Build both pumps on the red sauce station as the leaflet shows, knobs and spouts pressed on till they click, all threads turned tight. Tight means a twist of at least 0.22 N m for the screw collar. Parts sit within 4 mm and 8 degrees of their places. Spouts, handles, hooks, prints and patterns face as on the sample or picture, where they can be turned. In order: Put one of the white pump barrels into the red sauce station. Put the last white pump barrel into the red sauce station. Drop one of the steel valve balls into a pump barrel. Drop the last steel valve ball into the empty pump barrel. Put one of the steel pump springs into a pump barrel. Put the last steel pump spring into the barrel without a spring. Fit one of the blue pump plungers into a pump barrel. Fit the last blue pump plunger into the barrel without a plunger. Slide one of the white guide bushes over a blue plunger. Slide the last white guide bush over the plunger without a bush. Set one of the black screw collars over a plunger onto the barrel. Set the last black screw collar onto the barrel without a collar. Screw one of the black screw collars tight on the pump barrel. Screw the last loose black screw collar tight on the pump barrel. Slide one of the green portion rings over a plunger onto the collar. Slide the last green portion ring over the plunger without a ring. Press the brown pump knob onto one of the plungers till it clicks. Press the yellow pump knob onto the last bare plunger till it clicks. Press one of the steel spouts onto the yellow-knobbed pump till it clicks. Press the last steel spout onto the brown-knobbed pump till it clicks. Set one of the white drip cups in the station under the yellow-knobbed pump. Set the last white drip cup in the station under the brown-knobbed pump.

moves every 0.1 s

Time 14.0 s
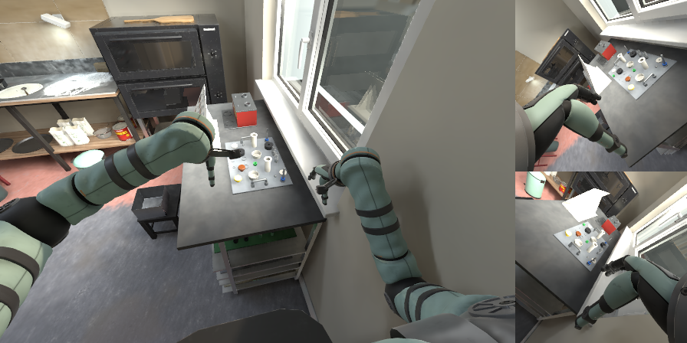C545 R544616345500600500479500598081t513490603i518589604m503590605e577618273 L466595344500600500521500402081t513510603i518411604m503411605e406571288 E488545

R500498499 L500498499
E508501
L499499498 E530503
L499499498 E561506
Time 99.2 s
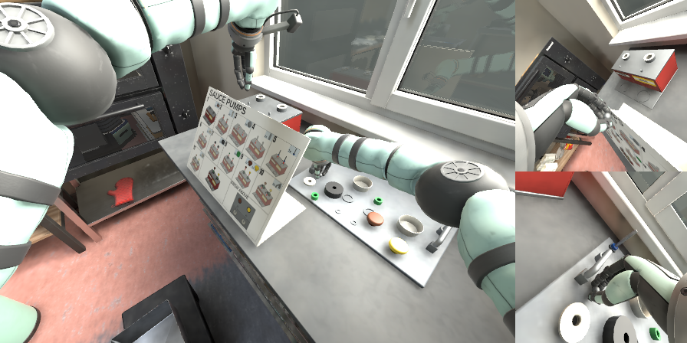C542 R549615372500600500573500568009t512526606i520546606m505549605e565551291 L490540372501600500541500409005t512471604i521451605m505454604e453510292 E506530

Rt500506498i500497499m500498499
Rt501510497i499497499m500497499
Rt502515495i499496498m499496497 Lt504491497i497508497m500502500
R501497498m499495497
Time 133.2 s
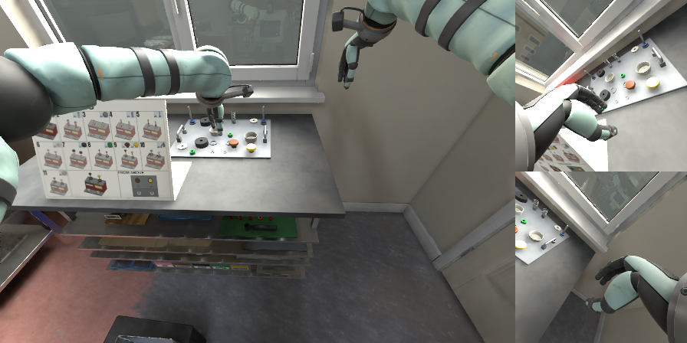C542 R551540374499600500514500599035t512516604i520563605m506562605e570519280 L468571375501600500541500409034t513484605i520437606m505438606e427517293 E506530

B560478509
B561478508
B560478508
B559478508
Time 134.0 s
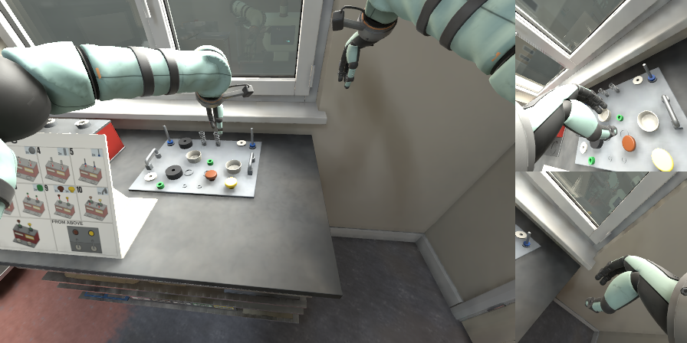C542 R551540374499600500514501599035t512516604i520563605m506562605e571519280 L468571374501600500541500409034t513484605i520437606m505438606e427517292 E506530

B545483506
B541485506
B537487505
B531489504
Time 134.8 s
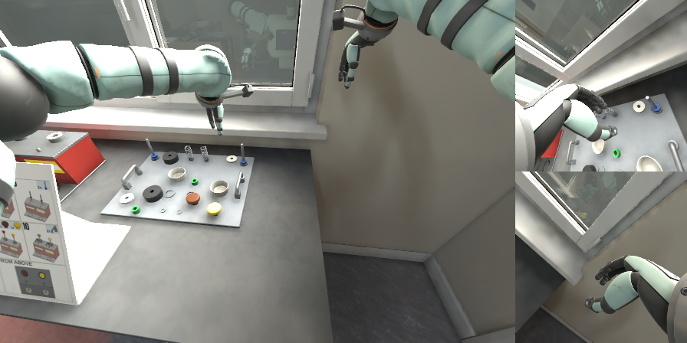C542 R551540373499600500514501599035t512516604i520563605m506562605e572519282 L467571374501600500541500409034t513484605i520437606m505438606e427517294 E506530

hold
hold
hold
hold
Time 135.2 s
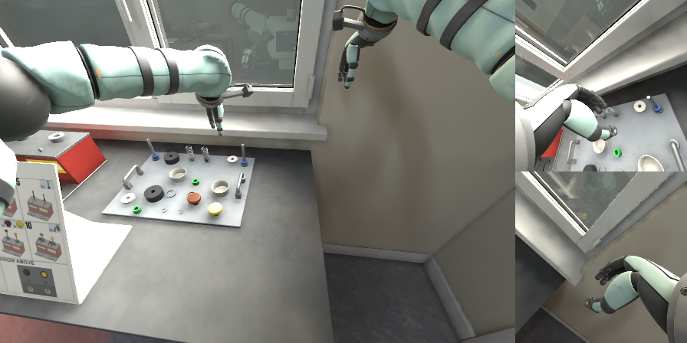C542 R551540374499600500514500599035t512516604i520563605m506562605e572519284 L468571375501600500541500409034t513484605i520437606m505438606e428517296 E506530

hold
hold
hold
hold
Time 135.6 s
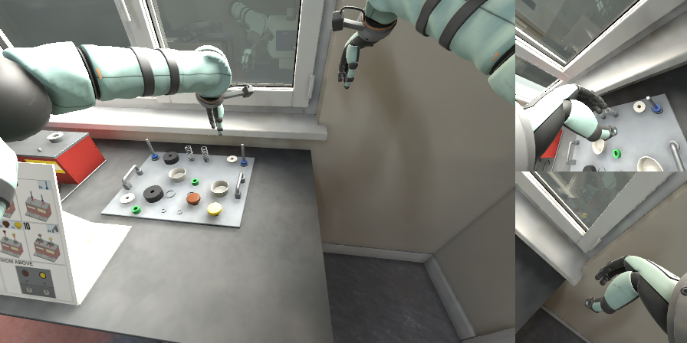C542 R551540374499600500514500599035t512516604i520563605m506562605e572519283 L468571375501600500541500409034t513484605i520437606m505438606e428517295 E506530

hold
hold
L491505505
L480513511500499500500
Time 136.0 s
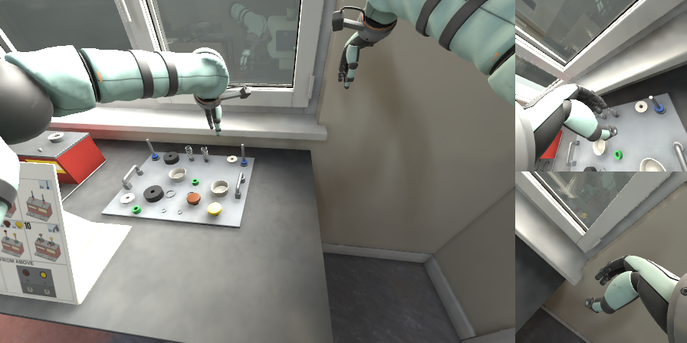C542 R551540374499600500514500599035t512516604i520563605m506562605e572519284 L465573377501600500541500409034t513484605i520437606m505438606e427518296 E506530

L470519517
L463523521500499500500
L460525522501498500500
L460525522501498500500
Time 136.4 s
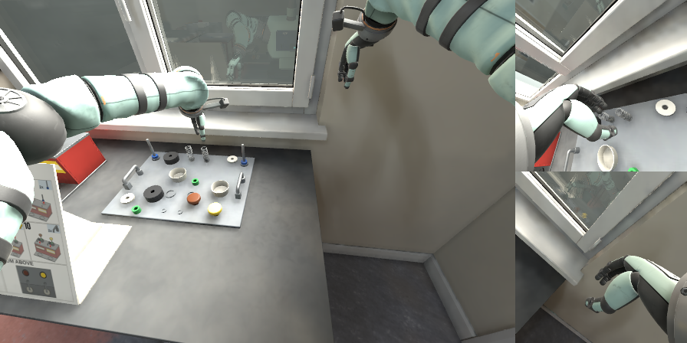C542 R551540374499600500514500599035t512516604i520563605m506562605e572519284 L451583385501600500543499410034t513484605i520437606m505438606e424527298 E506530

L461525522501498500500
L463524522
L469520518501499501500
L477514512
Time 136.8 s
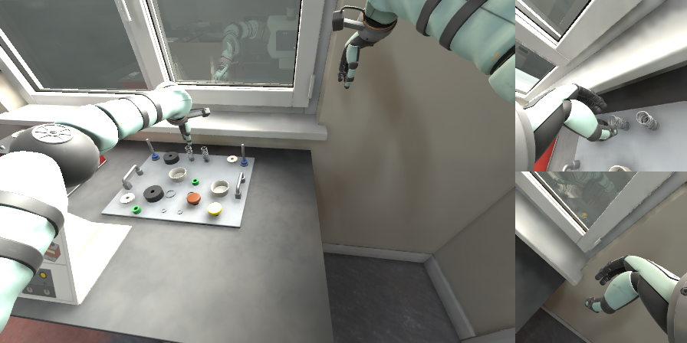C542 R551540374499600500514500599035t512516604i520563605m506562605e572519284 L435594395501600500545499411034t513484605i520437606m505438606e426540301 E506530

L489506504501499500500
L497500499
hold
hold
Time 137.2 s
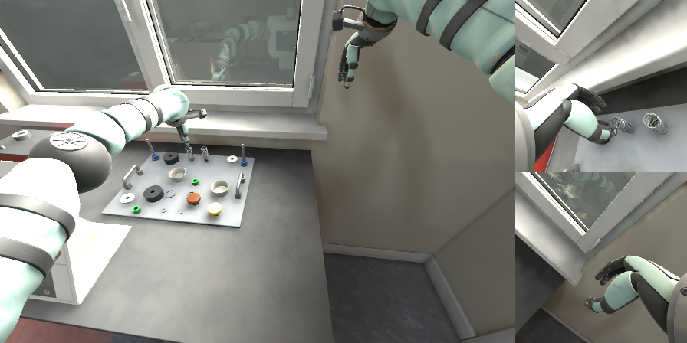C542 R551540374499600500514500599035t512516604i520563605m506562605e572519284 L432596397501600500546500411034t513484605i520437606m505438606e429544302 E506530

hold
hold
L501498495
hold
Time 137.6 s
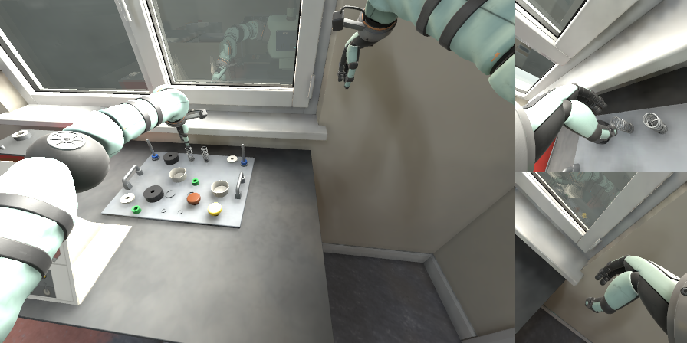C542 R551540374499600500514500599035t512516604i520563605m506562605e572519284 L432596397501600500546500411034t513484605i520437606m505438606e428544302 E506530

L501498495
hold
hold
hold
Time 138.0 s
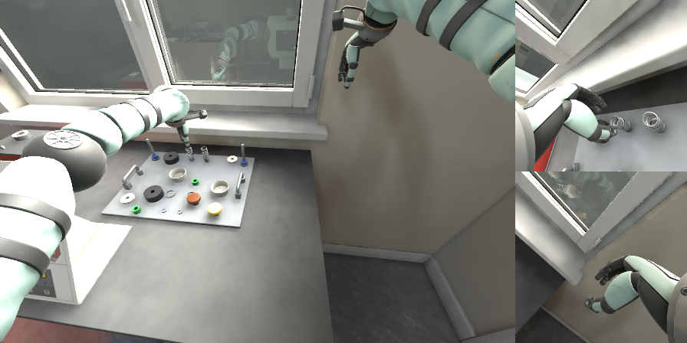C542 R551540374499600500514500599035t512516604i520563605m506562605e572519284 L432596397501600500546500411034t513484605i520437606m505438606e427543302 E506530

L501506496
L501513496
L501514497
L501510497t500495500i500504500m500503500
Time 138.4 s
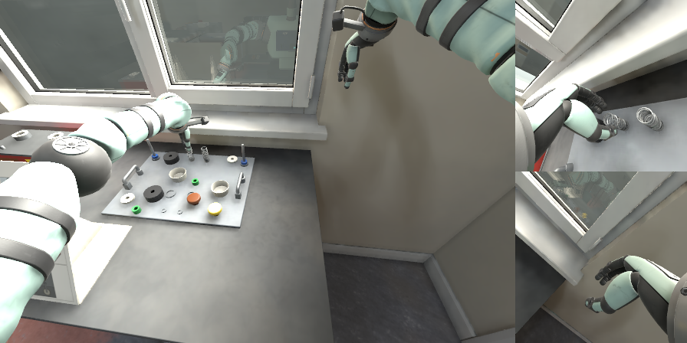C542 R551540374499600500514500599035t512516604i520563605m506562605e572519284 L433602397501600500546500411034t513484605i520437606m505438606e428546302 E506530

L500505496t500493500i500507500m500506500
hold
Lt500494500i500507500m500506500
L500497497500501500500t500495500i500507500m500506500
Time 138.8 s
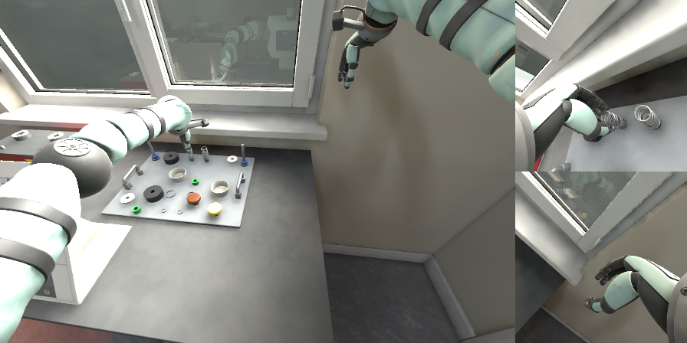C542 R551540374499600500514500599035t512516604i520563605m506562605e572519284 L432603396501600500546500411019t513477605i520445606m505444606e428547302 E506530

Lt500496500i500507500m500506500
L501498497500500500500t500500499i500502499m500506499
L501498497500499500500t500495499i500504499m500502499
Lt501488497i499505498m500503498
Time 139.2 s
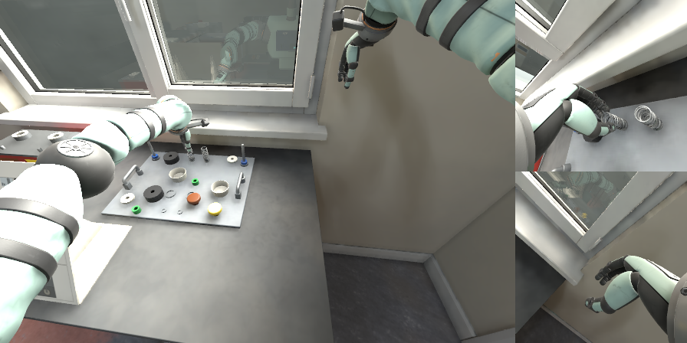C542 R551540374499600500514500599035t512516604i520563605m506562605e572519284 L432603397501600500546500411017t512477605i520448606m505448606e428547302 E506530

L500498496t502484496i499506498m500503498
Lt502486496m500504498
Lt502486496i499508498m500506498
R502500498 L500496497
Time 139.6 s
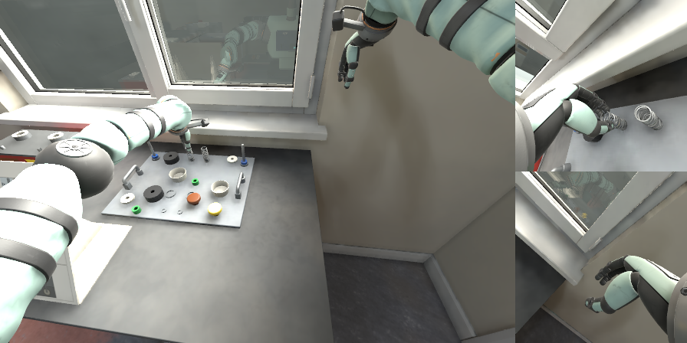C542 R551540374499600500514500599035t512516604i520563605m506562605e572519284 L432603396501600500546500411015t513475605i520448606m505447605e428547302 E506530

R509508503 L500485497i499509497
R517518508500501500500 L502472496
R524529511500502500500 L506460494t502486496m499507497e502478499
R527539512 L514452492
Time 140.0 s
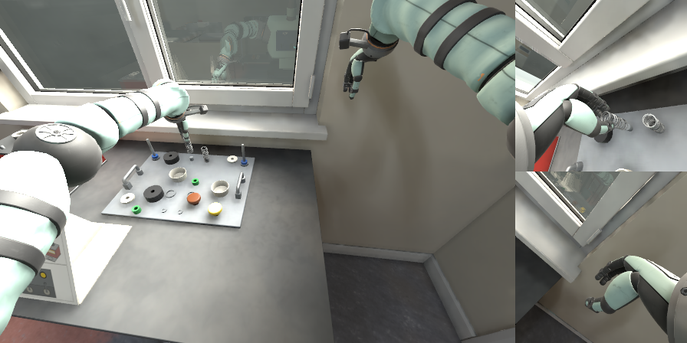C542 R559550379499600499516501599035t512516604i520563605m506562605e573524285 L434589396501600500546500411014t513475605i521448606m505447605e427540301 E506530

R524546510501502500500 L525454488t502485495
R518550507501502500500 L535462484500502500500
R513552504500502500500 L542471481500505500500
R508550502500502500500 L547480480500509500500
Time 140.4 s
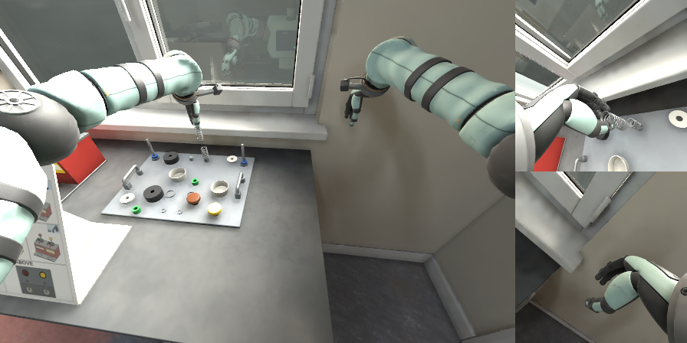C542 R566573383499600499518501598035t512516604i520563605m506562605e577535287 L450575390501600501541500409014t513475604i521448606m505448605e427528299 E506530

R504541500 L549487480499509500500e514488498
R501530499501501500500 L550489480499507500500e520489499
R500515498 L550489480500506500500
R500504497 L550490480500506500500
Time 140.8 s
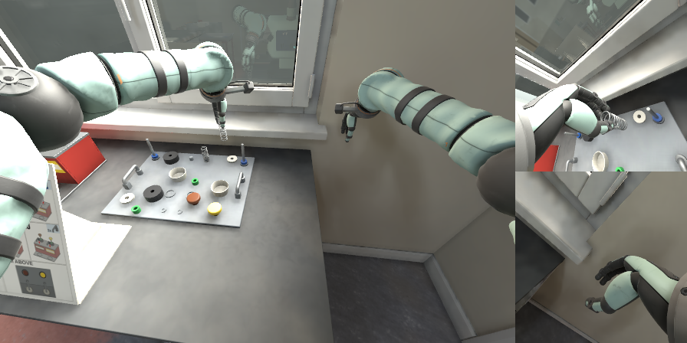C542 R567584383499600500520500598035t512516604i520563605m506562605e579542287 L469571382500600500532500405014t513475604i521448606m505448605e433522298 E506530

L550488480500506499500
L550490479500506499500
L549490480500506500500
L546490481500506500500
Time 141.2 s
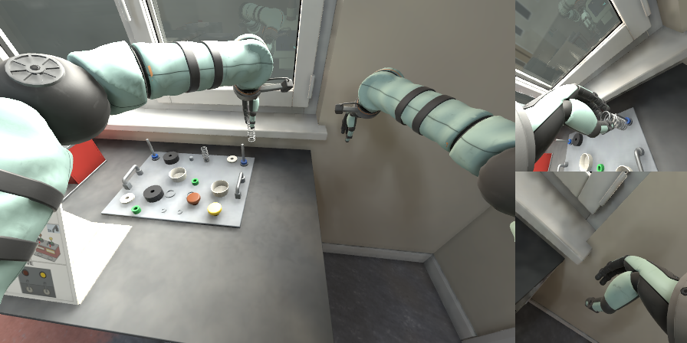C542 R567584383499600500520500598035t512516604i520563605m506562605e579542287 L494567373500600500522500402014t513475604i521448606m505448605e443519297 E506530

L538491485500504499500e528500498
L528494488499503499500e523501498
L513496493500502500500e514503499
L503498497e506503500
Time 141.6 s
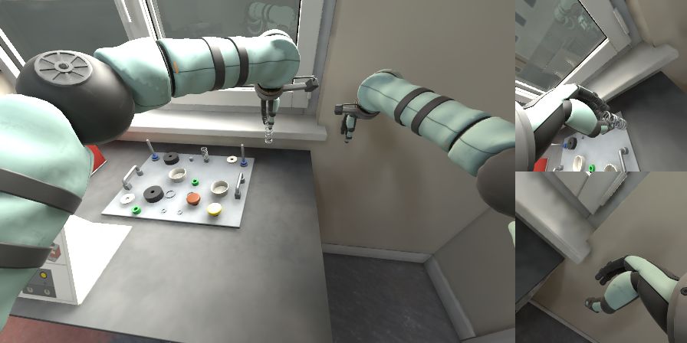C542 R566585383499600500520500598035t512516604i520563605m506562605e579543287 L504565370501600500518500402014t513475604i521448606m505448605e451519296 E506530

hold
hold
Lt503485496i497509497
hold
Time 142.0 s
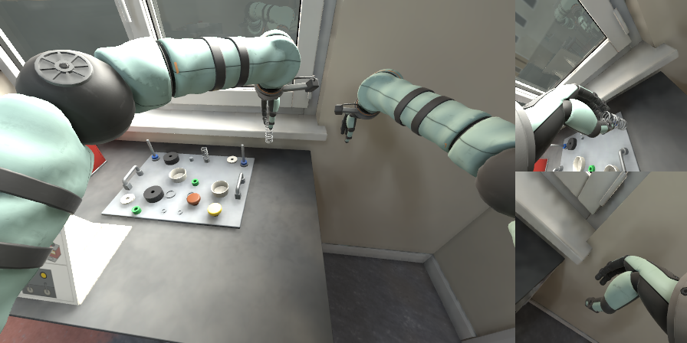C542 R567585383499600500520500598035t512516604i520563605m506562605e579543287 L505565370501600500518500402014t513475604i521448606m505448605e452518296 E506530

L498498499
L497498500
hold
hold
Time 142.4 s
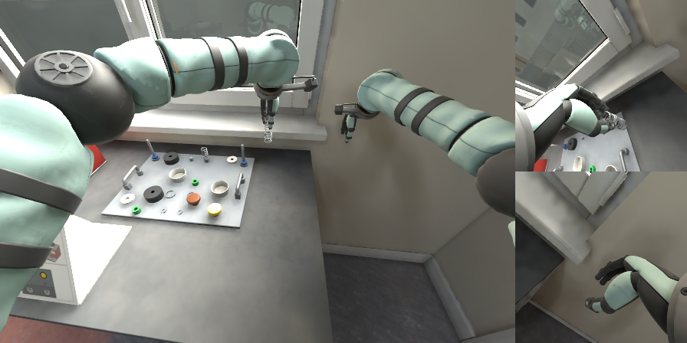C542 R567585383499600500520500598035t512516604i520563605m506562605e579543287 L504565370501600500518500402014t514475605i519448606m505448605e451519296 E506530

R499497497
Lt501485495i499509497m501505498
B500501502
B500504511
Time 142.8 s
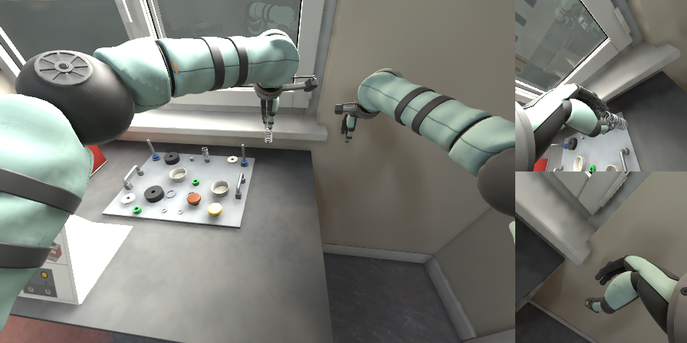C542 R566585383499600500520500598035t512516604i520563605m506562605e579542287 L504565370501600500518500402014t513475605i520448606m506448605e451519297 E506530

B501508525
R496498498 B502512540
B502517552
B501520561
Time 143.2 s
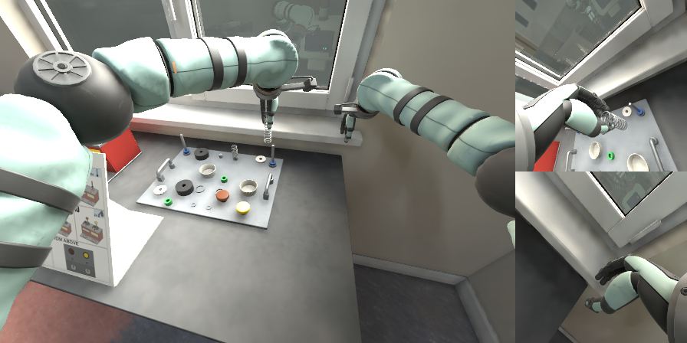C542 R566585383499600500520500598035t512516604i520563605m506562605e581542285 L504565370501600500518500402014t513475605i520448606m506448605e454519297 E506530

B501522567
B502523570
B502523570
B501521566
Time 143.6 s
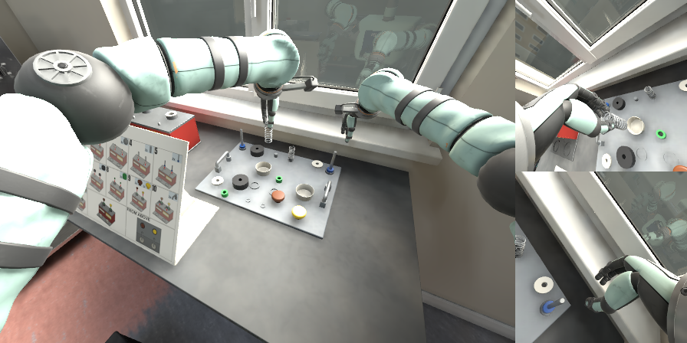C542 R567585383499600500520500598035t512516604i520563605m506562605e583542284 L504565370501600500518500402014t513475605i520448606m506448605e455518297 E506530

B501519560
B502516550
B501512537
B501507523
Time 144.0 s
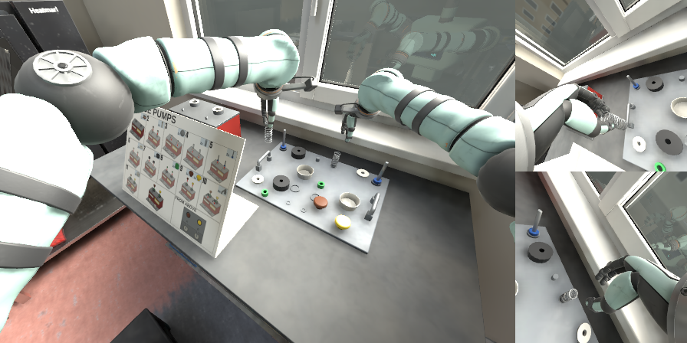C542 R567584383500600500520500598035t512516604i520563605m506562605e582542286 L505565370501600500518500402014t513475605i520448606m506448605e454518296 E506530

hold
hold
hold
hold
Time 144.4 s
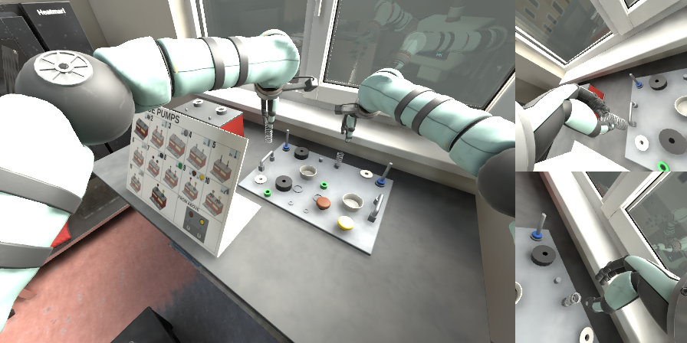C542 R566585383499600500520500598035t512516604i520563605m506562605e579542287 L504565370501600500518500402014t513475605i520448606m506448605e451519296 E506530

hold
R497500498
R499511497
R500522497
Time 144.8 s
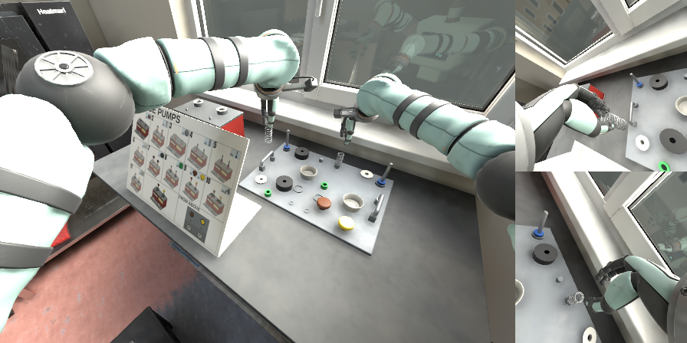C542 R567588383499600500520500598035t512516604i520563605m506562605e580544287 L504565370501600500518500402014t513475605i520448606m506448605e452519296 E506530

R500528497
R499530497
R499525497
R499518497t500503500i500497500m500497500
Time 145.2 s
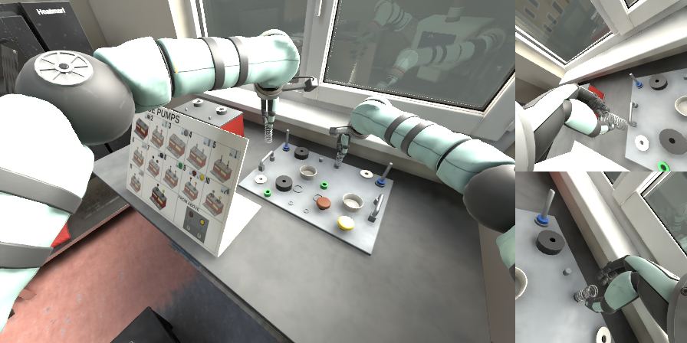C542 R567601383499600500520500598035t512516604i520563605m506562605e580550287 L504565370501600500518500402014t513475605i520448606m506448605e451519296 E506530

R499510497t500505500i500495500m500495500
Rm500495500
R499498498t500504500i500495500m500495500
R499498498500501500500t500503500i500495500m500495500
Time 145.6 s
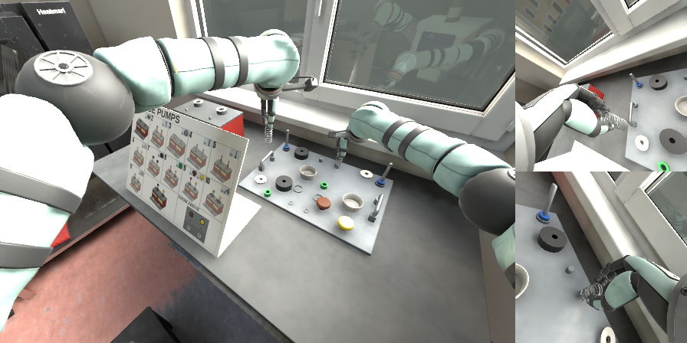C542 R566603383499600500520500598024t513521604i520557605m506556605e579552287 L504565370501600500518500402014t513475605i520448606m506448605e451519296 E506530

Rt500503500i500495500m500495500
Rt500503500i500495500m500495500
Rt500504500i500495500
Rt500499500i500495500m500500499
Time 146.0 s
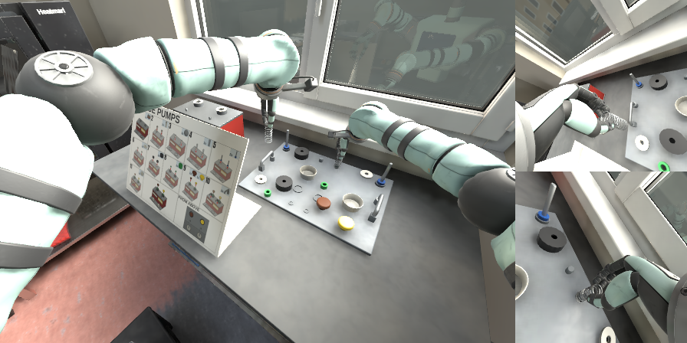C542 R566603383499600500520500598018t513522605i520552606m506553606e579552287 L504565370501600500518500402014t513475605i520448606m506448605e451519296 E506530

Rt500501500i500498500m500498499
Rt500506499i500498499m499496499
R499496497t501512497i499497498m499494498 L499498496
R499486497 L501495487500501500500
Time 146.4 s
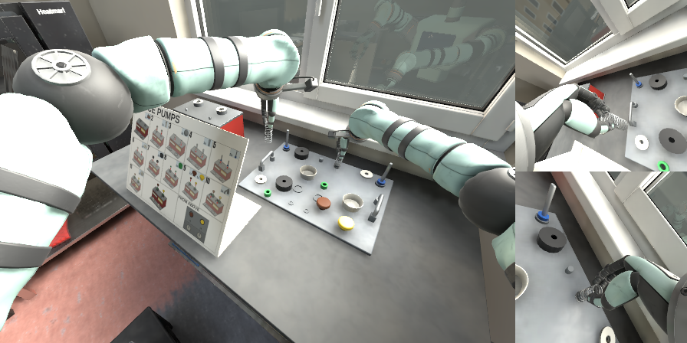C542 R566602383499600500521500598016t513524604i520550605m505552605e579552287 L504565369501600500518500402014t513475605i520448606m506448605e451518296 E506530

R499473497i499496499m500494498 L504492475500503500500
R498460497 L506488462500504500500
R498451496m500493498 L508486455500504500500
R498447495t500509498 L507488460500504500500
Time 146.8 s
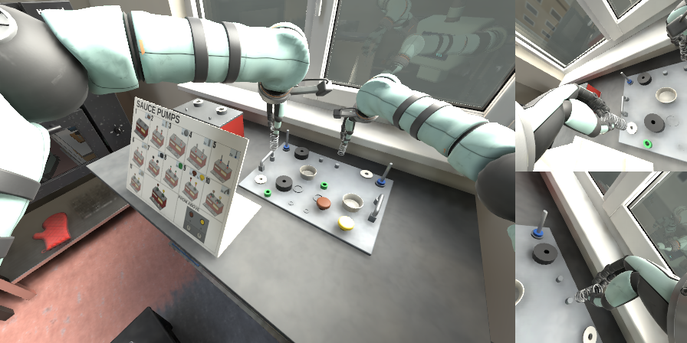C542 R566584383499600500520500598015t513524604i520550605m505552606e580544287 L508560354501600501512501401014t513475605i520448606m506448605e445510293 E506530

R497447494e492474500 L505491471499503500500
R496448493e492473499 L502494485
R495448492 L500498495
R494448489500499500500
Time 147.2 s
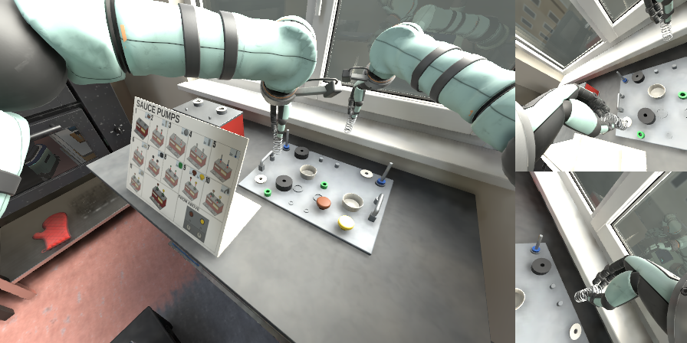C542 R565564381499600500520500598016t513523604i520550605m505552606e579532286 L509559348501600500510500401014t513475605i520448606m506448605e443506291 E506530

R492449487 L499498499
R490450483
R488451480
R487454477500499500500
